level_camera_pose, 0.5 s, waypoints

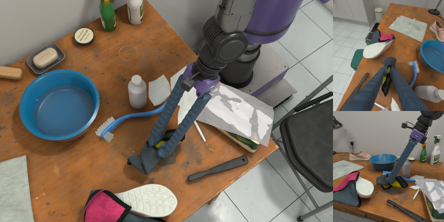R 17 1063 395, -34 89 -31, -67 0 74, 10. Camera 1153, 3 90 43, 100 -3 0
R504766349466589469433500574010

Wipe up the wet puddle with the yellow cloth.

R504777349467590473436500577005
